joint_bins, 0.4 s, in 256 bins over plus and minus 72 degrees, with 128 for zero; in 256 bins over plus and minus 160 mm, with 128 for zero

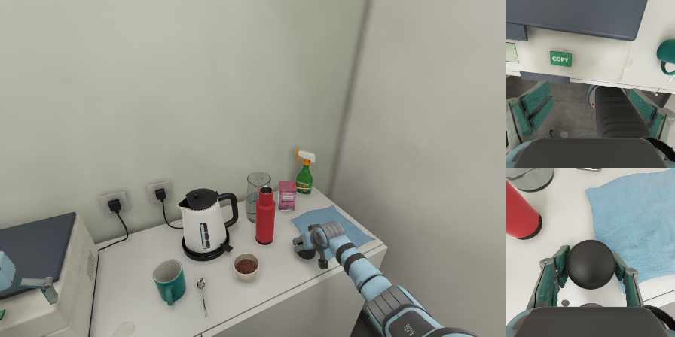R joints 19 39 63 30 -53 12, 484 -535 40, 52 -25 -82, -43 -90 0, 68. L joints 68 0 46 0 -114 0, 552 212 229, 0 0 -100, 0 -100 0, 120. Torso joints 401. Camera 96 -49 706, 72 -47 -50, -54 -84 0

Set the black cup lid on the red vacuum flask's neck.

129 138 149 133 108 138 124 128 128 128 128 128 128 255 128
